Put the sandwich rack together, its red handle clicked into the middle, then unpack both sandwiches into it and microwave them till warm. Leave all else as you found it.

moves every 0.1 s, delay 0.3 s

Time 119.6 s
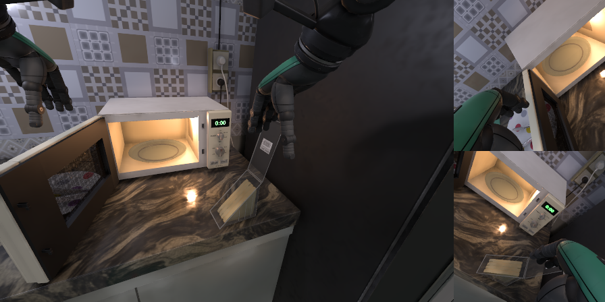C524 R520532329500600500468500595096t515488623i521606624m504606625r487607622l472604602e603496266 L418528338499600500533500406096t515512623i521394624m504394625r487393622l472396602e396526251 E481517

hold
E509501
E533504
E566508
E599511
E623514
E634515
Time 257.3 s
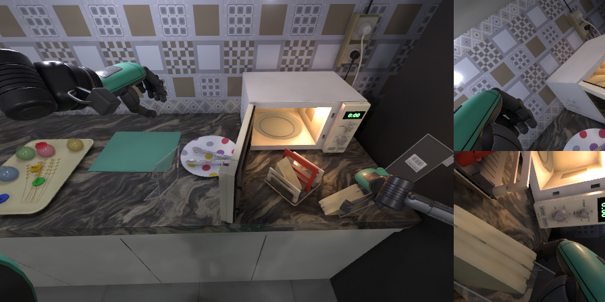C543 R615633339558581506490500599089t515495624i524599625m506599625r490540565l479539559e623561240 L459557345520587546466550420026t515473624i521433626m504433625r488432622l472430609e374540253 E508543

R482475493500508504500t500502499i501496499m500494500l500500501
R482484489501514507500t500510500i500489500m500488500
R483493488501516508500t500512500i500488500m500488500
R485498487501517508500t500512500i500488500m500488500
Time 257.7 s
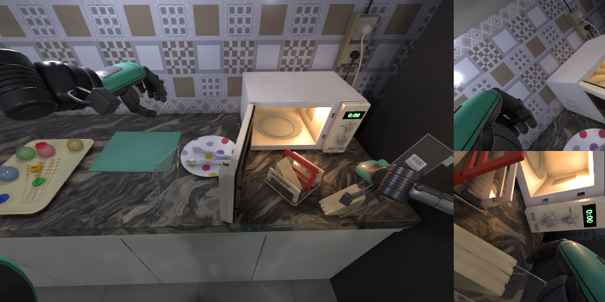C543 R610622338558581506491499600080t515500625i523595626m506596625r490540565l479539559e624558239 L459557345520587546466550420026t515473624i521433626m504433625r488432622l472430609e374540253 E508543

R486499487501517508500t500504500i500498500m500498500
R486499487501517508500t501515498i499493499m500493498r500500498l500500498e498502506
R486500487501516508500t500501500i500497500m500498500r499500500l501500500
R486499488501516508500t500508499i500494499m500494499r500500499l500500499
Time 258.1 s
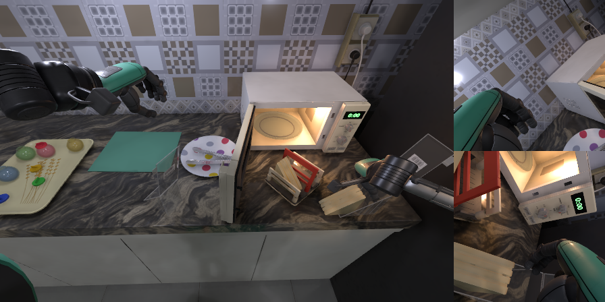C543 R602618333549587496513498599055t515512624i524582625m506582625r490540566l479539560e624559241 L459557345520587546466550420026t515473624i521433626m504433625r488432622l472430609e374540253 E508543

R487500488501517508500t499495500i501500500m500500501r500500501l500500501
R489500489501517508500t500497500
R491499492501516508500
R493499495501516508500
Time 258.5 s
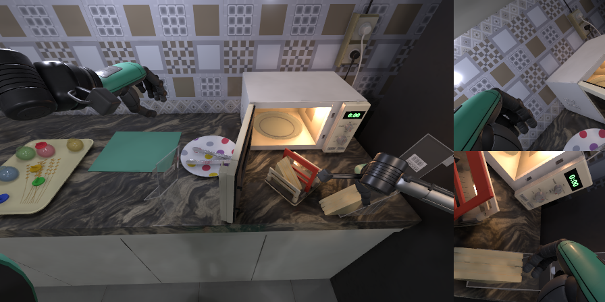C543 R596618327535593487537499593042t515520624i523576625m506577625r490540565l479539559e623560243 L459557345520587546466550420026t515473624i521433626m504433625r488432622l472430609e374540253 E508543

R496500497501517508500
R499500499501517508500
R502499502501516508500
R504499505501516508500
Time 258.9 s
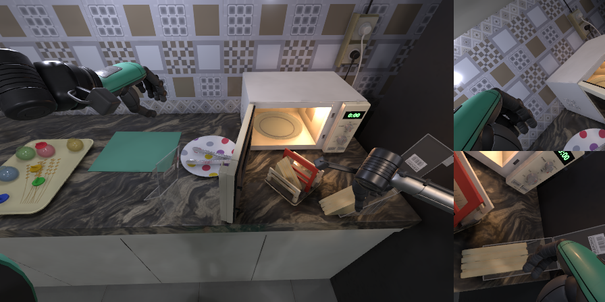C543 R591618323520596482559503581045t515517624i524577625m506577625r490540566l479539560e621562245 L459557345520587546466550420026t515473624i521433626m504433625r488432622l472430609e374540253 E508543

R506499508502517508500
R507500510502517508500
R510500512501516508500
R513499514501516508500
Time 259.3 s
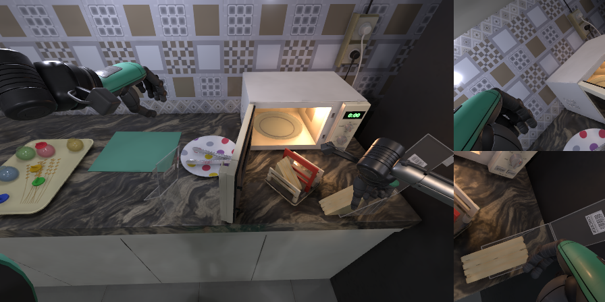C543 R591618323503598481576510564045t515517624i524577625m506577625r490540566l479539560e620564246 L459557345520587546466550420026t515473624i521433626m504433625r488432622l472430609e374540253 E508543

R514499516502516508500e497500508
R514500516502517507500e496500510
R514499516502517507500
R513500515502516508500
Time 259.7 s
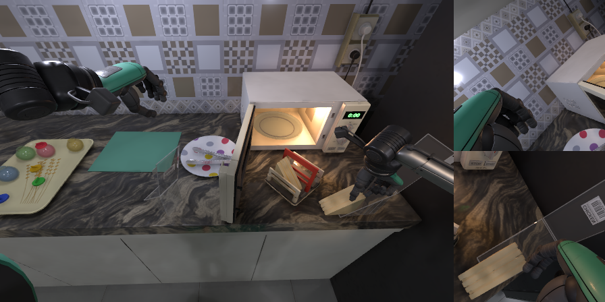C543 R595618329487598484588519543045t515517624i524577625m506577625r490540566l479539560e619566249 L459557345520587546466550420026t515473624i521433626m504433625r488432622l472430609e374540253 E508543

R510504511502515508500
R507507506502513506500
R503506502501508503500
hold
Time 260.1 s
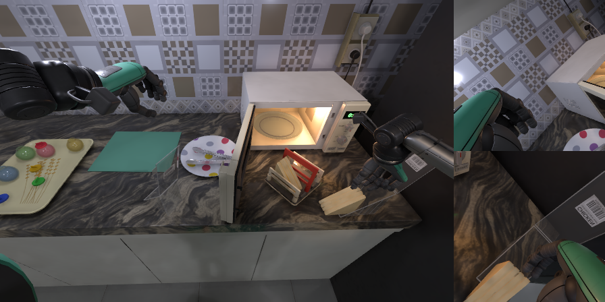C543 R600618336472596491593529521045t515517624i524577625m506577625r490540566l479539560e617566253 L459557345520587546466550420026t515473624i521433626m504433625r488432622l472430609e374540253 E508543

hold
hold
R500510500500500499500
R500520500500500498500
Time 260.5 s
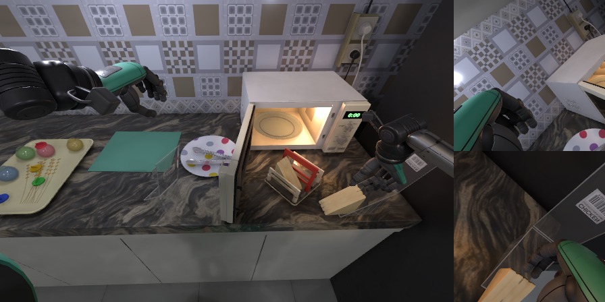C543 R602620338466594497594534510045t515517624i524577625m506577625r490540566l479539560e616567253 L459557345520587546466550420026t515473624i521433626m504433625r488432622l472430609e374540253 E508543

R500525500
R500525501
R499522500
R500516499
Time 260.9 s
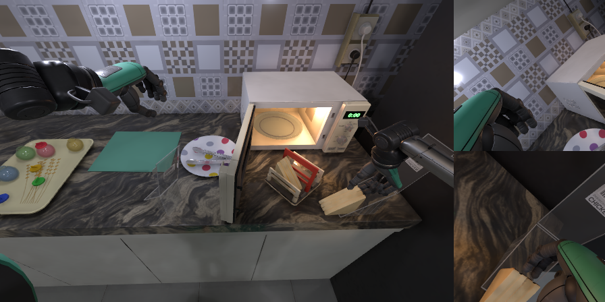C543 R602626338468595497594532510045t515517624i524577625m506577625r490540566l479539560e615569253 L459557345520587546466550420026t515473624i521433626m504433625r488432622l472430609e374540253 E508543

R500507500
R500502500
hold
Rt500502500i500498500m500497500
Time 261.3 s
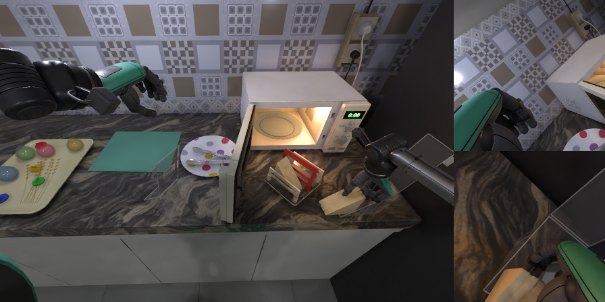C543 R602634338468595496594532510045t515517624i524577625m506577625r490540566l479539560e613572253 L459557345520587546466550420026t515473624i521433626m504433625r488432622l472430609e374540253 E508543

Rt500508500i500492500m500492500
Rt500512500i500489500m500488500
Rt500511500i500489500m500489500
Rt500502500i500496500m500495500
Rt500503500i499495500m500496500
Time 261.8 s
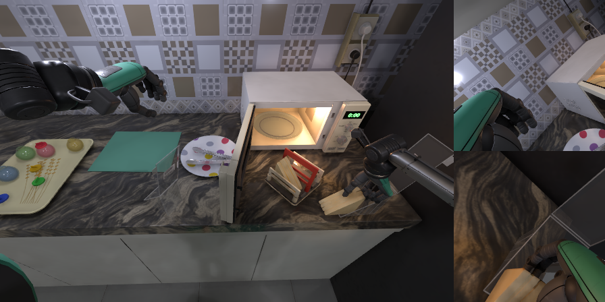C543 R602634338468595497594532510035t515522624i524572625m506572625r490540566l479539560e613572253 L459557345520587546466550420026t515473624i521433626m504433625r488432622l472430609e374540253 E508543

Rt500504500
hold
Rt500505499m500496499
Rt500510498i500495499m500494498r500500497l500500498
Rm500494498l501500497
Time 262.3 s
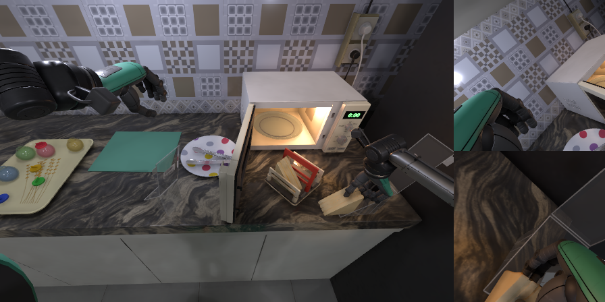C543 R602634338468595497594532510024t515525625i524565626m506565626r490540566l479539560e613572253 L459557345520587546466550420026t515473624i521433626m504433625r488432622l472430609e374540253 E508543

Ri499495499r500500497
Rr500500497l501501497
Rt500506499r500500497
Rt500504499i500497499r500501498l500500498
Rm500497499l500500499
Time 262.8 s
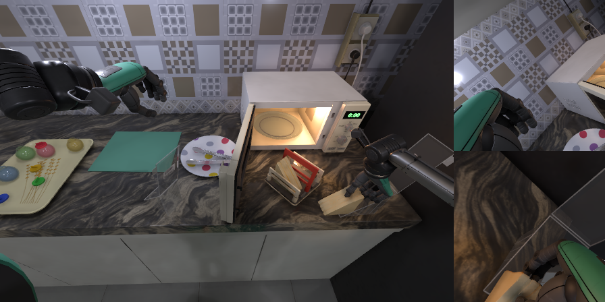C543 R602634338468595497594532510019t515529625i524563626m506562626r490540563l479539557e613572253 L459557345520587546466550420026t515473624i521433626m504433625r488432622l472430609e374540253 E508543

Ri500498499m500498499r500501501l500500501
R500498500t500501500i500501500m500502500r499500503l500500503
R498491500t500499500i500504500m500505500r500499505
R496482499
R492476499m500503499r500500502l500500502
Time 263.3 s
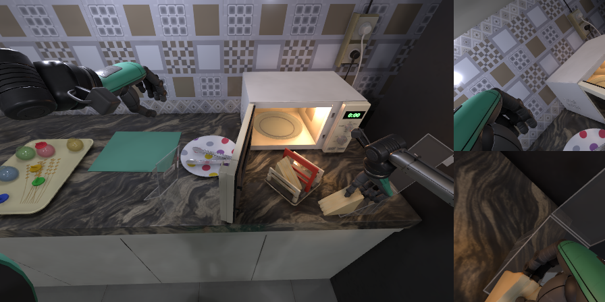C543 R602634338468595497594532510019t515528625i524563625m507562625r490541561l479540555e613572253 L459557345520587546466550420026t515473624i521433626m504433625r488432622l472430609e374540253 E508543

R489473499499500500500t500505500i500497500m500497500r500500501l500499502
R484469499499498500500t501506499i500498500m500497500e502490505
R481467498500494500500t501509498i500497499m500496499r500501498l501500498
R487468499500489500500t500501500i500499500m500499500r499500500l501500500
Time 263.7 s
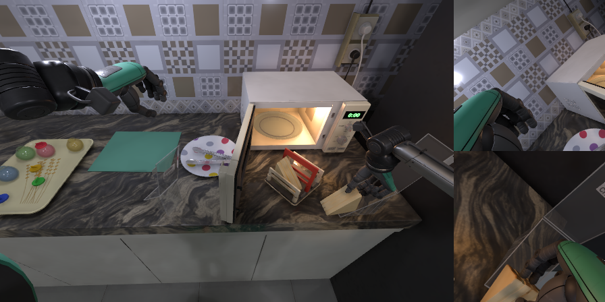C543 R599627337468595497594532510025t515527625i524567625m507567625r490540565l478540558e614571253 L459557345520587546466550420026t515473624i521433626m504433625r488432622l472430609e374540253 E508543

R493472501499484501500t500503499i500498499m500498499r500500499
R498477506499481501500t499497501i500499501m500499501r500500501
R500483510500481500500i500499500m500499500r500500501l500500501
R500490516500481500500
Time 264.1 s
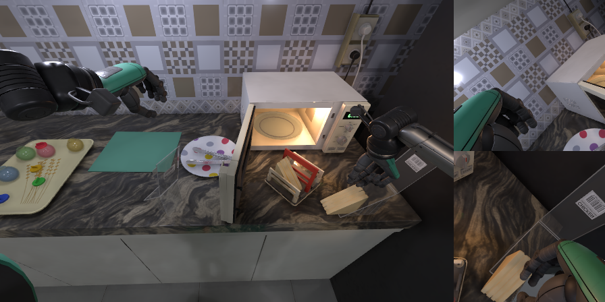C543 R593613337469595493592532520015t515534624i524563625m507563625r490540565l479539558e615567255 L459557346520587546466550420026t515473624i521433626m504433625r488432622l472430609e374540253 E508543

R500495521500481500500t500499500
R499498524500481500500
R500500525500481500500
R500500526501481500500
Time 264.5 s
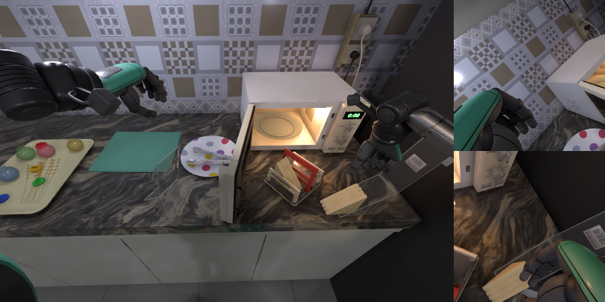C543 R593607342472595483583533546016t515532624i524562625m507562625r490540566l479539560e615564257 L459557346520587546466550420026t515473624i521433626m504433625r488432622l472430609e374540253 E508543

R500500526501482500500
R500500525501482500500
R499499525501481500500
R499500525501481500500
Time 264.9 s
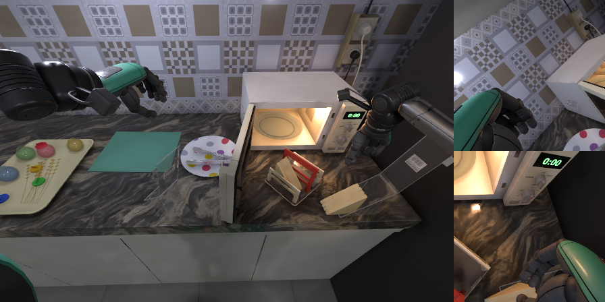C543 R593607353478594475566533567016t515532624i524562625m507562625r490540566l479539560e611563264 L459557345520587546466550420026t515473624i521433626m504433625r488432622l472430609e374540253 E508543

R499500525501482500500
R499500524501482500500
R497500523501481500500
R495500520501481500500
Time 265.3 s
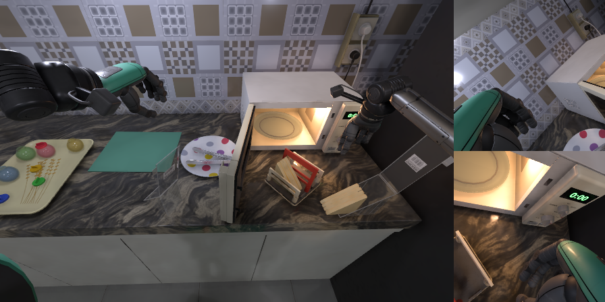C543 R593607363485594470545534583016t515531624i524562625m507562625r490540566l479539560e605561272 L459557345520587546466550420026t515473624i521433626m504433625r488432622l472430609e374540253 E508543

R492500517500481500500
R490500514500482500500
R488500511501482500500
R486500508501481500500
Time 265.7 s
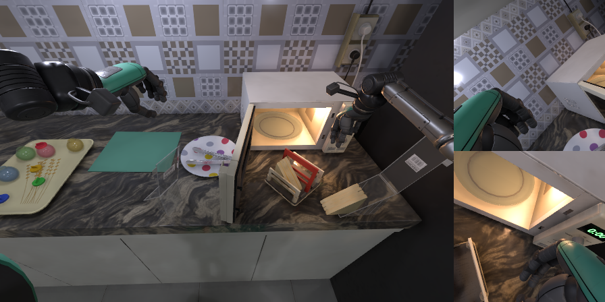C543 R592607372494594467520534592016t515531624i524562625m507562625r490540566l479539560e597558280 L459557345520587546466550420026t515473624i521433626m504433625r488432622l472430609e374540253 E508543

R484499506501481500500
R481499503501481500500
R478500501500481500500
R476500498500482500500
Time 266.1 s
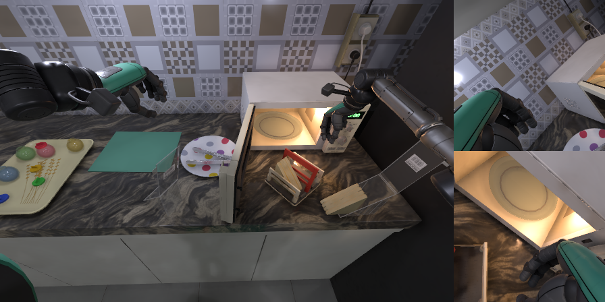C543 R586607377503594466493534594016t515531624i524562625m507562625r490540566l479539560e589555286 L459557345520587546466550420026t515473624i521433626m504433625r488432622l472430609e374540253 E508543

R475499496500482500500
R476500495500481500500
R475500495500481501500e497500502
R477500495500483501500
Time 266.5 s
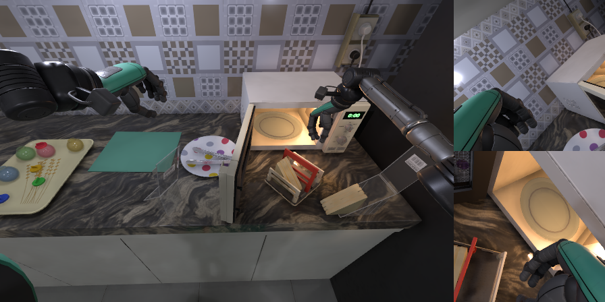C543 R577607377512594468468534588016t515531624i524562625m507562625r490540566l479539560e585555288 L459557345520587546466550420026t515473624i521433626m504433625r488432622l472430609e374540253 E508543

R480499496500485500500
R488500498500491500500
R496500499
hold
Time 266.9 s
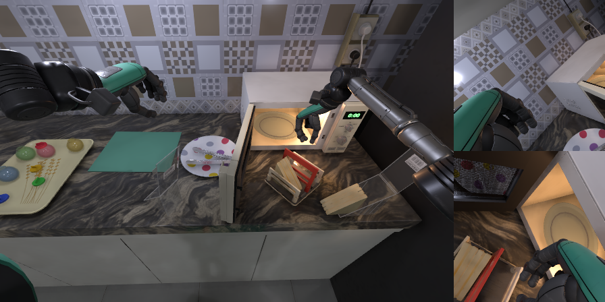C543 R567607375520594473445534577016t515531624i524562625m507562625r490540566l479539560e584556288 L459557345520587546466550420026t515473624i521433626m504433625r488432622l472430609e374540253 E508543

hold
hold
hold
R497494495500504500500t500494500i500506500m500506500
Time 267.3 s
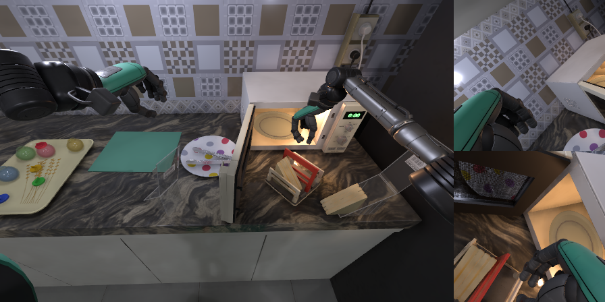C543 R565607374522594474441534574016t515531624i524562625m507562625r490540566l479539560e583556289 L459557345520587546466550420026t515473624i521433626m504433625r488432622l472430609e374540253 E508543

R493490489500508500500t500488500i500512500m500512500
R489493482499513500500t500486500i500514500m500514500
R487497477499517500500
R486500474500518500500
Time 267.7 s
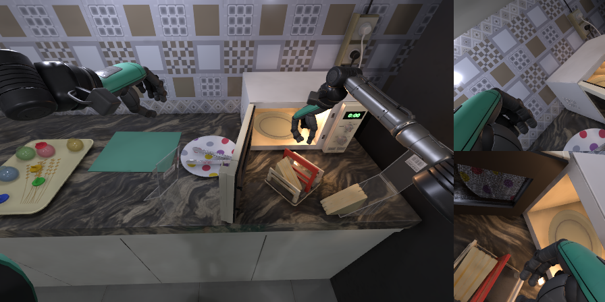C543 R564605373520594473444534576022t515528624i524565625m507565625r490540566l479539560e585557288 L459557345520587546466550420026t515473624i521433626m504433625r488432622l472430609e374540253 E508543

R488500474500519500500
R492500475499519500500
R497500476499519500500
R503500476499519500500
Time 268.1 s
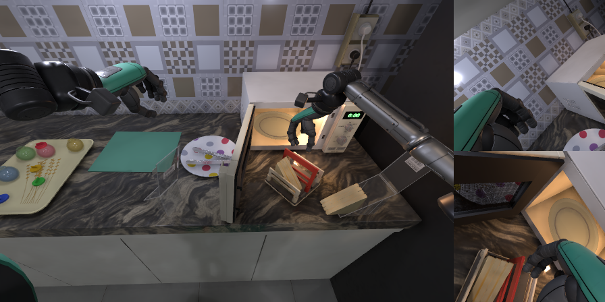C543 R559604363513594470464533587046t515517624i524577625m507577625r490540566l479539560e593562281 L459557346520587546466550420026t515473624i521433626m504433625r488432622l472430609e374540253 E508543

R509499477499519500500
R515499477499518500500
R519500477499518500500e519499481
R521500478499519500500
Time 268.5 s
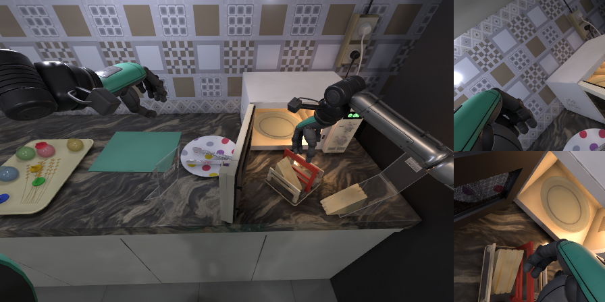C543 R558604352504594467491533594046t515517624i524577625m507577625r490540566l479539560e600566274 L459557345520587546466550420026t515473624i521433626m504433625r488432622l472430609e374540253 E508543

R522500478499519500500
R522499478500518500500
R522500478500518500500
R522500477499519499500
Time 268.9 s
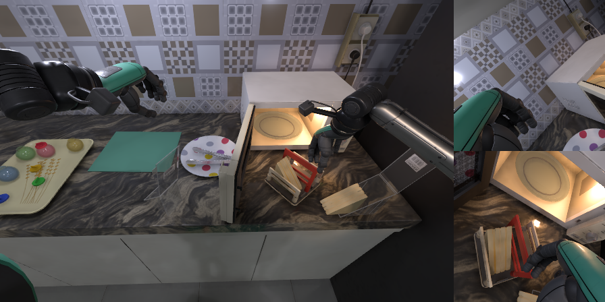C543 R566604343495594467517533593046t515517624i524577625m507577625r490540566l479539560e608566266 L459557345520587546466550420026t515473624i521433626m504433625r488432622l472430609e374540253 E508543

R523500477499519499500
R522499478500518500500
R522500479499518500500
R521502482499518500500
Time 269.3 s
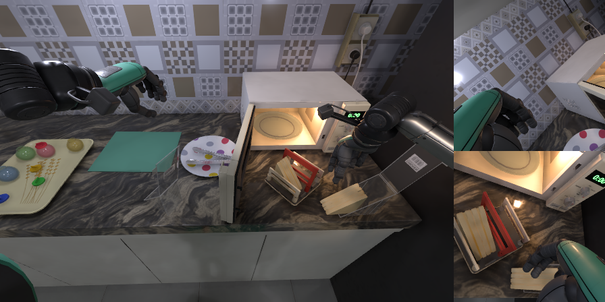C543 R575604333486594470543533584046t515517624i524577625m507577625r490540566l479539560e615565256 L459557345520587546466550420026t515473624i521433626m504433625r488432622l472430609e374540253 E508543

R520503486499519500500
R520505492500519500500
R519508497500518500500
R517510502500518500500
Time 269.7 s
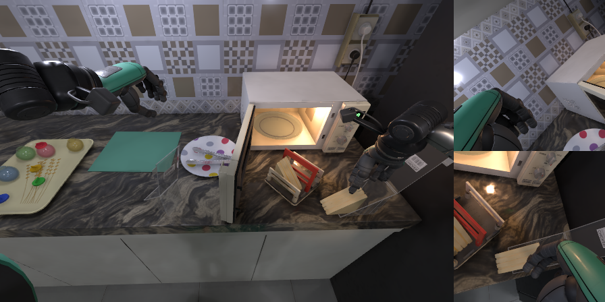C543 R584605325478594475564533569046t515517624i524577625m507577625r490540566l479539560e621562247 L459557346520587546466550420026t515473624i521433626m504433625r488432622l472430609e374540253 E508543

R516512506499519499500
R515514512499519499500
R514516517500519500500
R514517519501518500500e491508515
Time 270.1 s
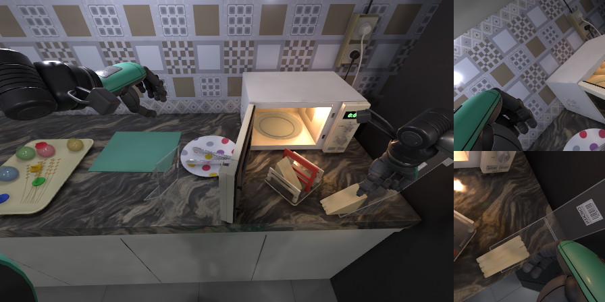C543 R592608325472594482581533549046t515517624i524577625m507577625r490540566l479539560e622562243 L459557345520587546466550420026t515473624i521433626m504433625r488432622l472430609e374540253 E508543

R514517519500518499500e490507517
R512515518500517499500
R510513515501514499500
R506508508501508500500
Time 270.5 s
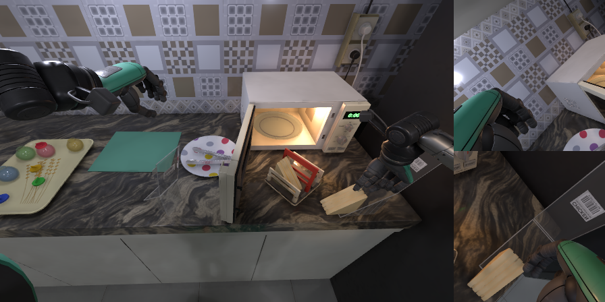C543 R598615332468594490591533525046t515516624i524577625m507577625r490540566l479539560e619566248 L459557345520587546466550420026t515473624i521433626m504433625r488432622l472430609e374540253 E508543

hold
hold
R500499500500500499500
hold
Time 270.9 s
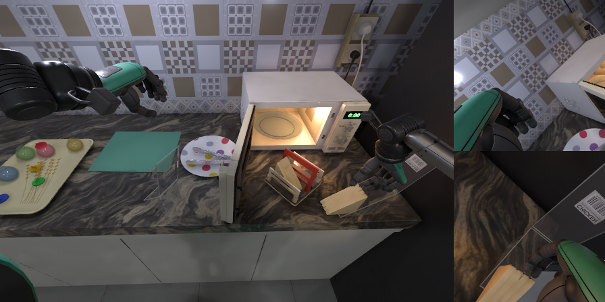C543 R602620338467594496594533509046t515517624i524577625m507577625r490540566l479539560e615569254 L459557345520587546466550420026t515473624i521433626m504433625r488432622l472430609e374540253 E508543

hold
R502507502500499501500
R504514503
R504520502
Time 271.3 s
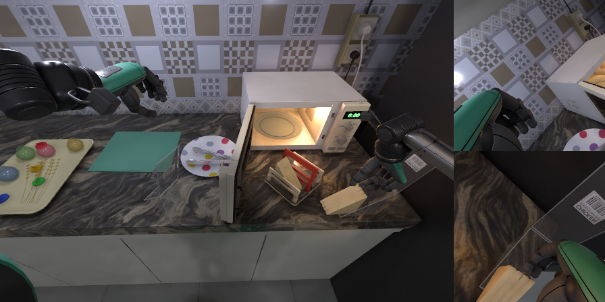C543 R602620338468595496594532509046t515516624i524577625m507577625r490540566l479539560e615569254 L459557345520587546466550420026t515473624i521433626m504433625r488432622l472430609e374540253 E508543

R502522501
R501522500
R500520500501500500500
R500517499
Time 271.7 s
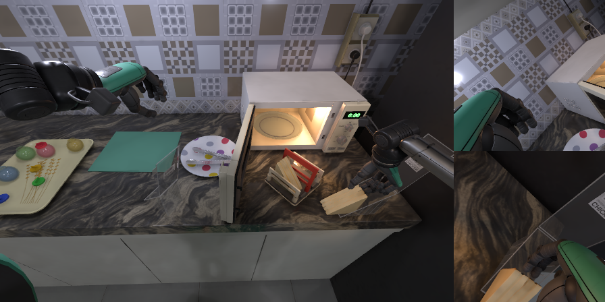C543 R603626339467594495594533510046t515517624i524577625m507577625r490540566l479539560e614570254 L459557345520587546466550420026t515473624i521433626m504433625r488432622l472430609e374540253 E508543

R500513499
R500506500
hold
hold
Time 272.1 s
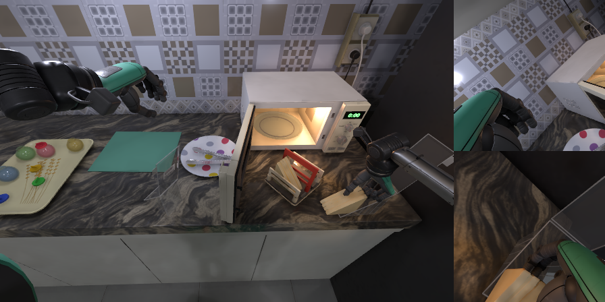C543 R603635339467594496594533510046t515517624i524577625m507577625r490540566l479539560e612573254 L459557345520587546466550420026t515473624i521433626m504433625r488432622l472430609e374540253 E508543

Rt500507500i500495500m500495500
Rt500512500i500490500m500489500
Rt500513500i500489500m500488500
Rt500509500i500489500m500490500
Rt501505499i500498500m500498499r500500499l500500499
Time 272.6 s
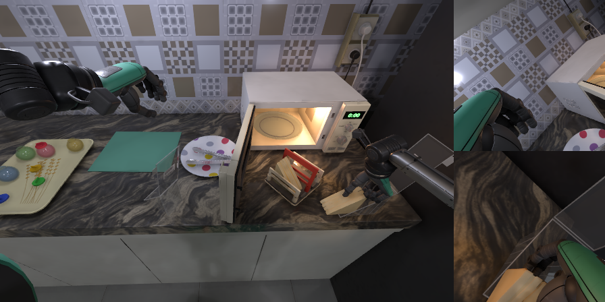C543 R603635339467594496594533510040t515520624i524575625m507574625r490540566l479539560e612573254 L459557345520587546466550420026t515473624i521433626m504433625r488432622l472430609e374540253 E508543

Rt501511497i499495499m499495498r500500497l500500497
Rt501512497i499495499m499494498l501500497
Rr500500497
Rr500500497l501501497
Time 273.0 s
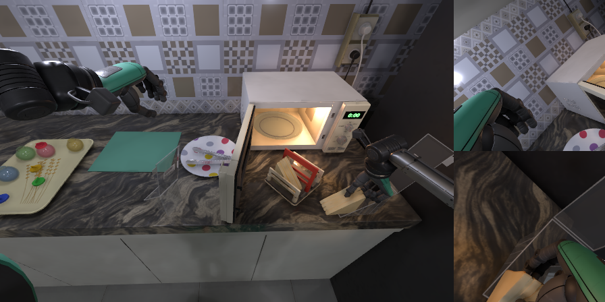C543 R603635339467594496594533510027t515526625i524568626m507567626r490540566l479539559e612573254 L459557345520587546466550420026t515473624i521433626m504433625r488432622l472430609e374540253 E508543

hold
Rr500500497l500500498
Rt501509498r500501497l500500498
Rl500500498
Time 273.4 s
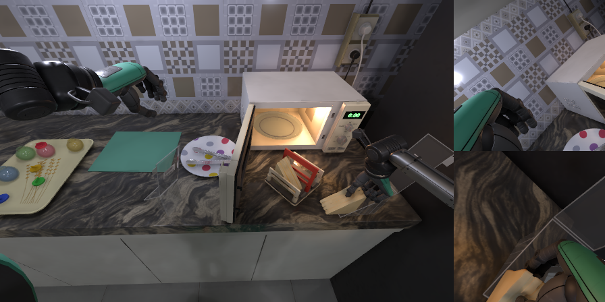C543 R603636339467594496594533510021t515529624i524565626m506564625r490540562l479540555e612573254 L459557345520587546466550420026t515473624i521433626m504433625r488432622l472430609e374540253 E508543

R499495500r500501498l500501498
R497487500i500496499r500501498
R495479499l500501499
R491474499t500508498i499495499m500496499r500501499l500501499
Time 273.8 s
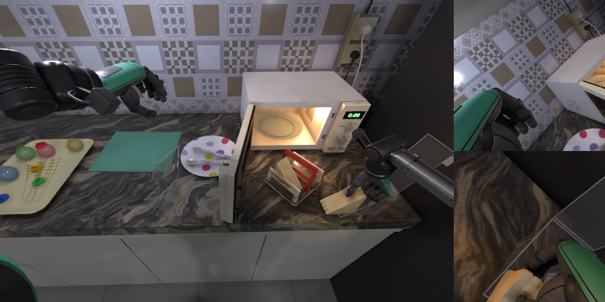C543 R603635339467594496594533510020t515530624i524565626m506564625r490541558l479540553e612573254 L459557345520587546466550420026t515473624i521433626m504433625r488432622l472430609e374540253 E508543

R486470498500499500500
R482467498499497501500r499501499e503491505
R484466499499492501500m500496499r499501499e504489505
R490469501500486500500e505489502
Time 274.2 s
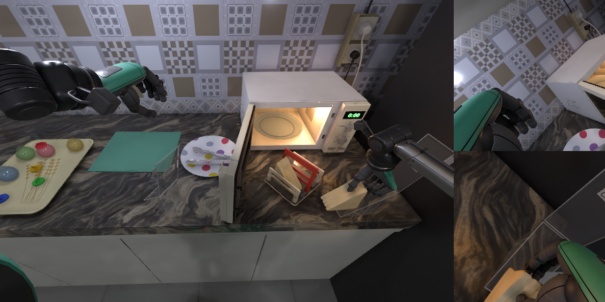C543 R600626338467594496594533510018t515531624i524565626m506563625r490542557l478541551e613572254 L459557345520587546466550420026t515473624i521433626m504433625r488432622l472430609e374540253 E508543

R496474504500482500500
R499480508500481501500t501508498
R500487513500481501500
R499493519500481500500i500495499
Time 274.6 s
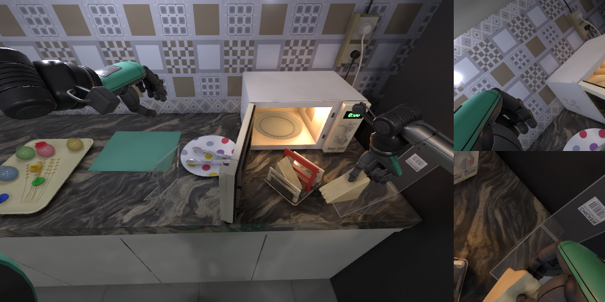C543 R594612338468594491591533524017t515532624i523564626m506562625r490543556l478542551e615567255 L459557345520587546466550420026t515473624i521433626m504433625r488432622l472430609e374540253 E508543

R499497523500481500500
R499499525500481500500m500496499
R499499526501481500500t500508498
R499499526501482500500
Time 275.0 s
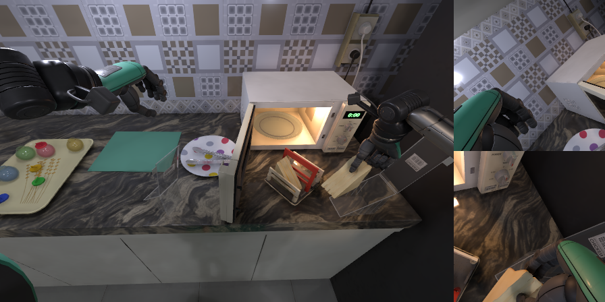C543 R594608344472594482581534549016t516532624i523564626m506562625r490543556l478542551e614565259 L459557345520587546466550420026t515473624i521433626m504433625r488432622l472430609e374540253 E508543

R500500525501482500500
R499500525501481500500m500496498
R499500525501481500500
R499500525501482500500
